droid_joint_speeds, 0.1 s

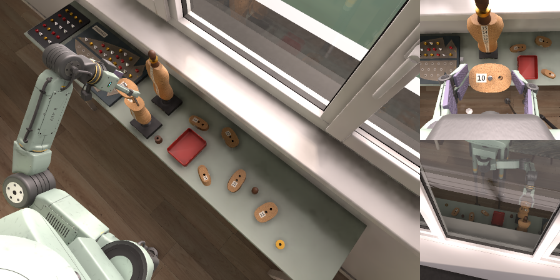R joints -105 94 55 93 -99 -97 6, 559 442 286, 45 4 -89, 5 -100 -2, 85. Torso joints 611. Base. Camera 410 -127 1006, 27 30 -92, 71 -70 -2

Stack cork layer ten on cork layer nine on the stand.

[-0.09, -0.30, 0.13, 0.26, 0.21, 0.12, -0.01, 0.32, -0.001, 0.000, 0.000, 0.00]
